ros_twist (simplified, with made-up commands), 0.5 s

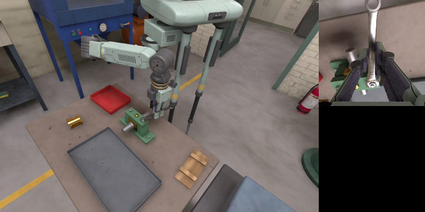R 400 386 100, 0 1 -100, -11 99 1, 13. Base. Camera 688 808 620, -42 -60 -69, -86 50 8

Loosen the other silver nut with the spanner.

twist: {linear: {x: 0.015, y: -0.046, z: -0.002}, angular: {x: -0.01, y: 0.01, z: 0.65}}
gripper: {position: 0.000}
cmd_vel: {linear: {x: 0.000, y: 0.000}, angular: {z: 0.000}}
